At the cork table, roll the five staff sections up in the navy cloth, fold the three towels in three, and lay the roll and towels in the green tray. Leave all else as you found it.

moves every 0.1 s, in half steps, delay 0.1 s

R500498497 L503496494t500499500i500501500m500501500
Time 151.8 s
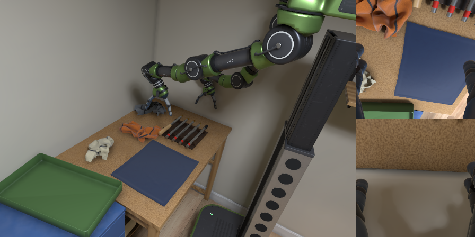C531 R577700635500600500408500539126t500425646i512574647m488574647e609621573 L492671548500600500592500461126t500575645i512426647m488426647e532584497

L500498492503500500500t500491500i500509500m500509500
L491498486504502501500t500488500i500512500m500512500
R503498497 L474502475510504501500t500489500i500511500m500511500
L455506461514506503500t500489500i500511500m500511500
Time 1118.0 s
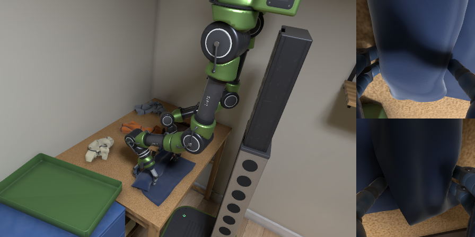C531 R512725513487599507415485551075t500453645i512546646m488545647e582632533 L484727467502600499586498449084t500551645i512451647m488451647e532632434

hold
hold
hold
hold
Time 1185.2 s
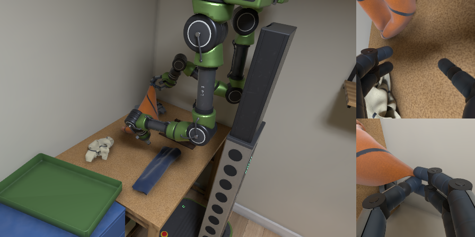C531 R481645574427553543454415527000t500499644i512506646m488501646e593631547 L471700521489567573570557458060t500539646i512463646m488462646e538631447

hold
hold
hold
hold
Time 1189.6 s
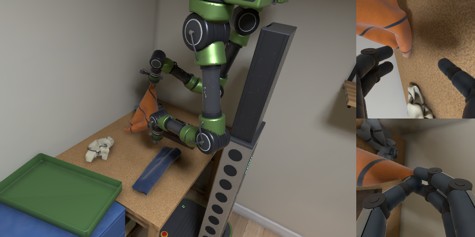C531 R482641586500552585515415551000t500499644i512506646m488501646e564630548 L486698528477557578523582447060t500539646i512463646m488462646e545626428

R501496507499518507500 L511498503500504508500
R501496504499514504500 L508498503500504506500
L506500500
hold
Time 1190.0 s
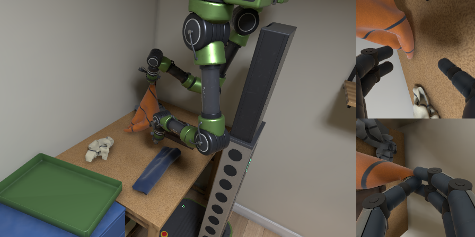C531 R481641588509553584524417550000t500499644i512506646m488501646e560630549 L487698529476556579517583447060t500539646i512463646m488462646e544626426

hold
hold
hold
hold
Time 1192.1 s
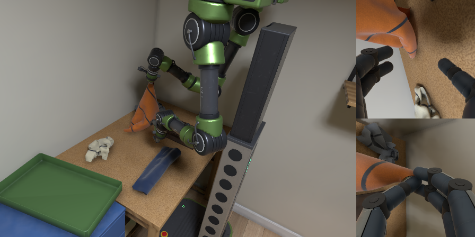C531 R478638585499552585520416551000t500499644i512506646m488501646e561630548 L489697532471554579519584449060t500539646i512463646m488462646e541626425

R473478473504466504500 L511492531504486501500
R473478473503466506500 L511490531504486501500
R473478473503466506500 L511490528504486501500
R473478473501466504500 L511492528503486503500
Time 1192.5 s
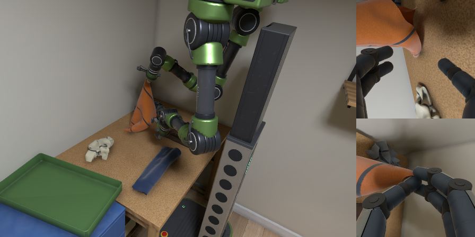C531 R472634580480550584511416553000t500499644i512505646m488501646e562630547 L490695537463552577522585453060t500539646i512463646m488462646e536627425

R474478475503466503500 L511492528503486503500
R474476475504466504500 L513492530503486503500
R473476473504466504500 L513492530504486501500
R473478473504466504500 L513492530504486501500
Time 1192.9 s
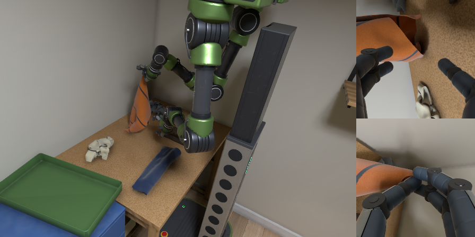C531 R467631576463548579502415553000t500499644i512505646m488501646e563630547 L491694542456550574525586456060t500539646i512463646m488462646e532628427

R473478473503466503500 L513490530504484501500
R474478475503466506500 L511490528503484503500
R473476476503466506500 L511490528503486503500
R473478476504466504500 L511492528503486503500
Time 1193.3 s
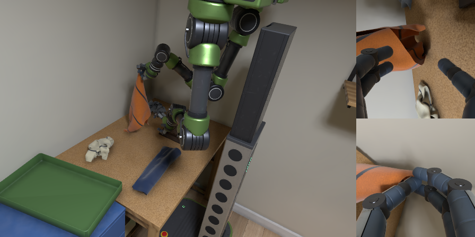C531 R461627571446546571494414551000t500499644i512505646m488501646e564630547 L493693547449548571528588461060t500539646i512463646m488462646e528629431

R472476475503464503500 L511492528503486503500
R472478475503466503500 L511492531504486501500
R473478476501466504500 L510492530504486501500
R474480477503468506500 L511492528504486501500
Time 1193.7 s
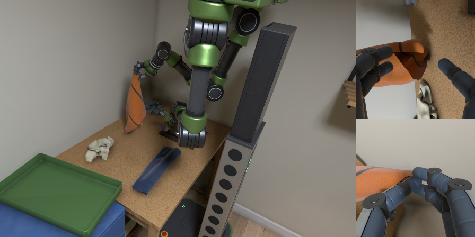C531 R456623567432543559485413547000t500499644i512505646m488501646e564630547 L494692552442546567530589465060t500539646i512463646m488462646e526630436

R477480480503472503500 L511492523503488503500
R484486485503478503500 L509494517503490503500
R490488490501486501500 L506496511
R496494493 L503498506
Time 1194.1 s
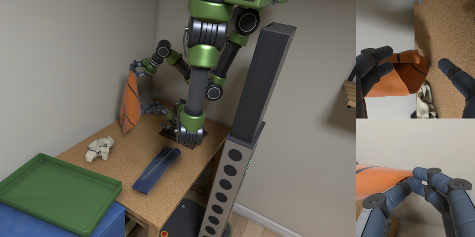C531 R451620563422541548479412543000t500499644i512505646m488501646e563630548 L496690556437544564531590469060t500539646i512463646m488462646e525631442

hold
hold
hold
hold
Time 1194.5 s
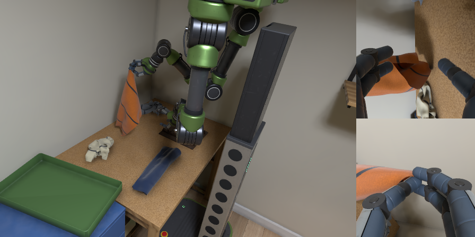C531 R451620563422541547479412543000t500499644i512505646m488501646e562630548 L496690557436544564531590469060t500539646i512463646m488462646e525631442

hold
hold
hold
hold
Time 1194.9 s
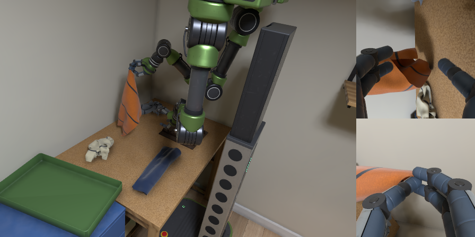C531 R451620563422541547479412543000t500499644i512505646m488501646e562630548 L496690557436544564531590469060t500539646i512463646m488462646e525631442

hold
hold
hold
hold
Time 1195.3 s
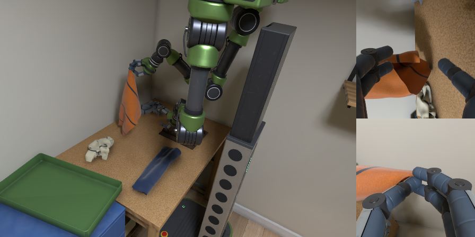C531 R451620563422541547479412543000t500499644i512505646m488501646e562630548 L495690557436544564531590469060t500539646i512463646m488462646e525631442

hold
hold
hold
hold
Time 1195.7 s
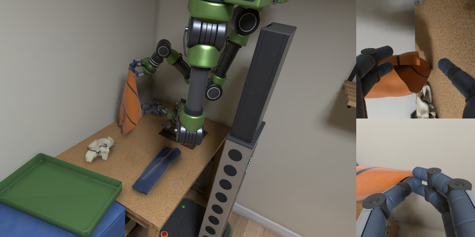C531 R451620563422541547479412543000t500499644i512505646m488501646e562630548 L495690557436544564531590469060t500539646i512463646m488462646e525631442

hold
hold
hold
hold
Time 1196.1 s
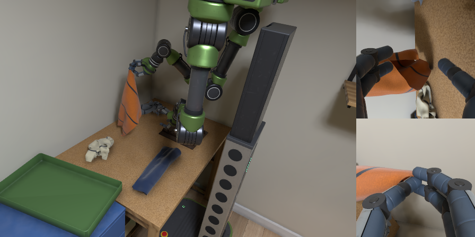C531 R451620563422541547479412543000t500499644i512505646m488501646e562630548 L495690557436544564531590469060t500539646i512463646m488462646e525631442

hold
hold
hold
hold
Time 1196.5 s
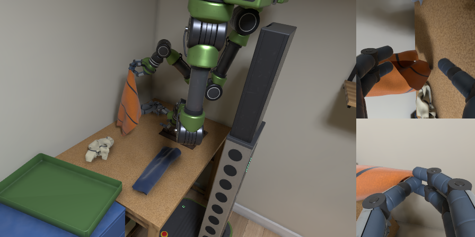C531 R451620563422541547479412543000t500499644i512505646m488501646e562630548 L495690557436544564531590469060t500539646i512463646m488462646e525631442

hold
hold
hold
hold
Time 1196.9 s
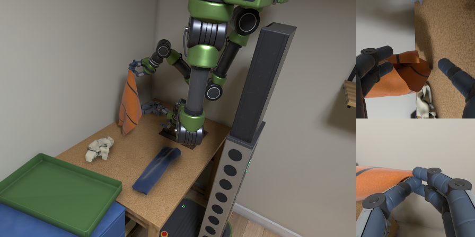C531 R451620563422541547479412543000t500499644i512505646m488501646e562630548 L495690557436544564531590469060t500539646i512463646m488462646e525631442

hold
hold
hold
hold
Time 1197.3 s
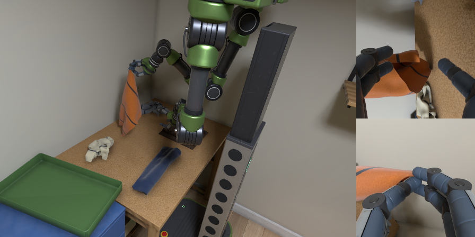C531 R451620563422541547479412543000t500499644i512505646m488501646e562630548 L495690557436544564531590469060t500539646i512463646m488462646e525631442

hold
hold
hold
hold
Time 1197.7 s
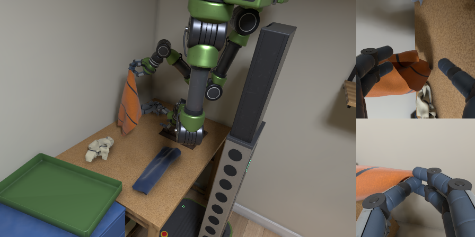C531 R451620563422541547479412543000t500499644i512505646m488501646e562630548 L495690557436544564531590469060t500539646i512463646m488462646e525631442

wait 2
L501498501501498501500t500507500i500492500m500492500
L500496503503498503500t500516500i500484500m500484500
L500492508506496506500t500519500i500481500m500481500
L499490513507494510500
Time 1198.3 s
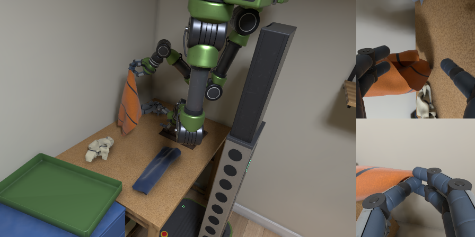C531 R451620563422541547479412543000t500499644i512505646m488501646e562630548 L495690557436543563530590470074t500546646i512455647m488455647e525631443

L497486517510492513500
L496484518511492514500
L496484521513492515500
L496484521513490515500
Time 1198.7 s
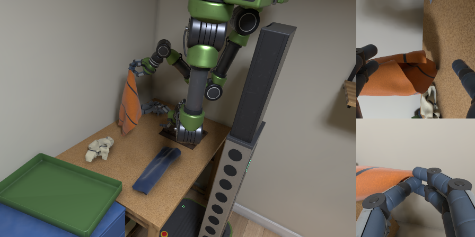C531 R451620563422541547479412543000t500499644i512505646m488501646e562630548 L494688559431535563526594476100t500559646i512443647m488442647e525632445

L496484521513490515500
L497484520514490514500
L496484518513492513500
L497486517510492513500
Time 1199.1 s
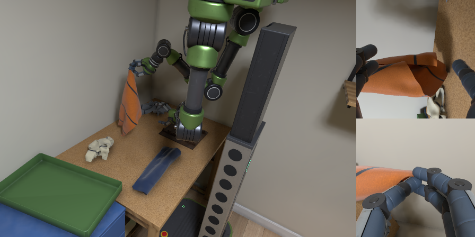C531 R451620563422541547479412543000t500499644i512505646m488501646e562630548 L493685564424523561517597486100t500559646i512442647m488442647e525632450

L499488513509494511500
L500492508
hold
hold
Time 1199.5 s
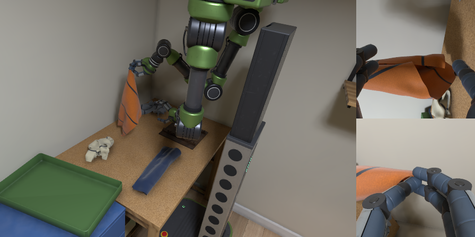C531 R451620563422541547479412543000t500499644i512505646m488501646e562630548 L492683566421516559512599490100t500559646i512442647m488442647e525632452

hold
L504500493500502500500t500497500i500504500m500504500
L507502484499504499500t500489500i500512500m500512500
L513506467496510496500t500489500i500512500m500512500
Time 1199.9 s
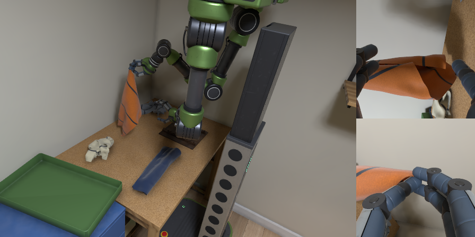C531 R451620563422541547479412543000t500499644i512505646m488501646e562630548 L493683565421516560512599490092t500556646i512447647m488446647e525632451

R504500499503498500500 L517510452493514493500t500489500i500512500m500512500
R506500500 L519514438491520492500t500489500i500510500m500511500
R507502499504498499500 L521516428490524490500t500496500i500505500m500505500
R508504500 L521516425489526489500t500496500i500504500m500505500
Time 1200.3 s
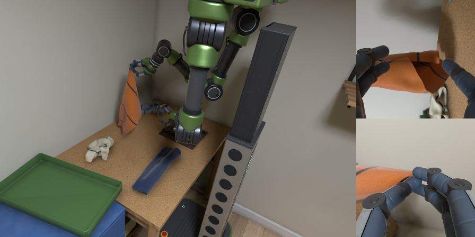C531 R451620563422541547479411541000t500499644i512505646m488501646e563630548 L496686556429522567516597484066t500543646i512459647m488460647e523631440

R511506500503498497500 L518516425489526489500t500497500m500502500
R513506501 L514514429489524489500t500489498i500508499m500508499
R514506503503498497500 L508514432487524490500t500497500i500502500m500502500
R514508503 L503514438487526490500m500499500
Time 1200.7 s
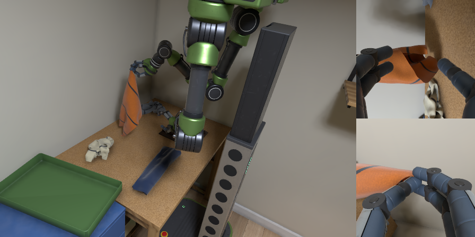C531 R453621563422541547477411540000t500499644i512505646m488501646e564630548 L498688545440531574519595476055t500536645i512464646m488464646e523628428

R517510503504498499500 L498514439489528492500t500503501
R521512501503498497500 L493514439490528493500t500502500i500498500
R527514501504498496500 L488514438489530494500i500499500
R534518500503498494500 L486516435489530497500
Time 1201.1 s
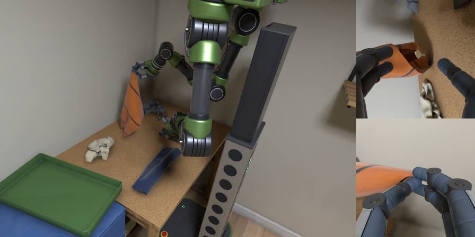C531 R455623564422542546475411538000t500499644i512505646m488501646e567631548 L498691535454539580519592466059t500539646i512463646m488462646e528624417

R541522498503498494500 L483514435489532497500
R548528497503496494500 L481516434489532497500
R554532497504496493500 L481514436489532497500
R559534497 L483514441489532497500
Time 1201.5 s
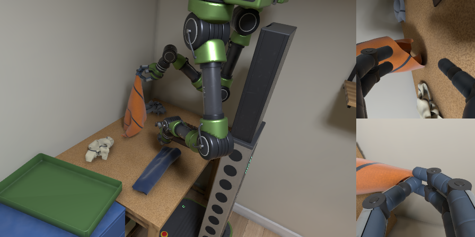C531 R462628563423544546471411536000t500499644i512505646m488501646e573632548 L494694523470546584514589456060t500539646i512462646m488462646e544621413

R561536495503498494500 L483512444489532500500
R564536495503498494500 L484512451487532499500
R564536495504498493500 L484510456489532497500
R564536495504498493500 L489508466489532497500
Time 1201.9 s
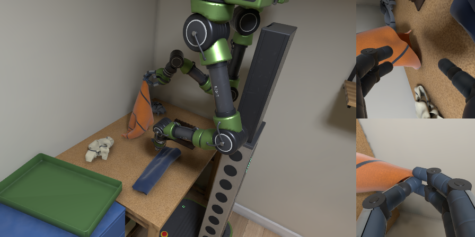C531 R472634563423545546468412534000t500499644i512505646m488501646e584632549 L492696514487552584506585448060t500539646i512462646m488462646e559620423

R562534494503496494500 L491506475489530497500
R562534494503496494500 L494502486492524497500
R562532494503496494500
R561530495503498494500 L500500497497506500500
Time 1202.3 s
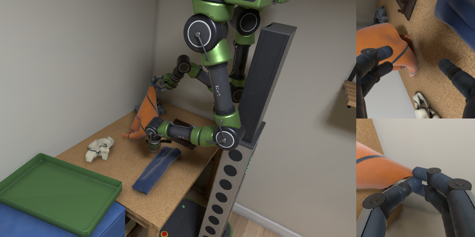C531 R483640562424547545464412531000t500500644i512505646m488501646e597631550 L491698510502557582499582443060t500539646i512462646m488462646e561623433

R564530495503498494500
R566528495504498496500
R568528494504496496500
R569528495504496496500
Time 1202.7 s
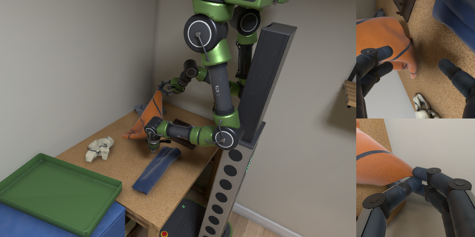C531 R494645561425549545461413529000t500500644i512505646m488501646e609628552 L491698510503557582498582443060t500539646i512462646m488462646e560623434

R569528495503496494500
R564526495
R558524495501498496500
R544518496
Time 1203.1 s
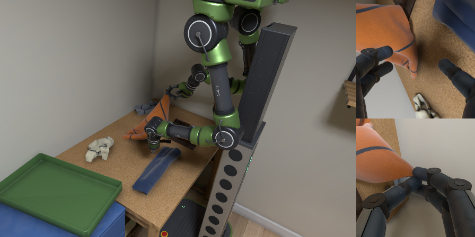C531 R506650560426550544458413527000t500500644i512505646m488501646e624622557 L491698510503557582498582443060t500539646i512462646m488462646e560623434

R531512497
R516506499501500499500
hold
hold
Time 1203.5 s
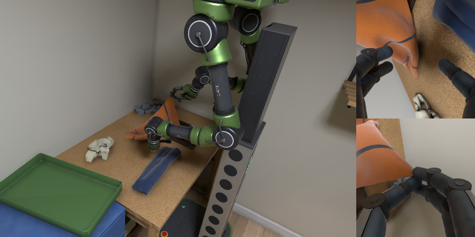C531 R510652560426550544457414526000t500500644i512505646m488501646e627620559 L491698510503557582498582443060t500539646i512462646m488462646e560623434

hold
hold
hold
hold
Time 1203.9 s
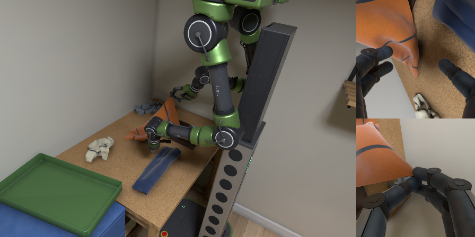C531 R510652560426551544457414526000t500500644i512505646m488501646e627620559 L491698510503557582498582443060t500539646i512462646m488462646e560623434

L499500501
hold
hold
hold
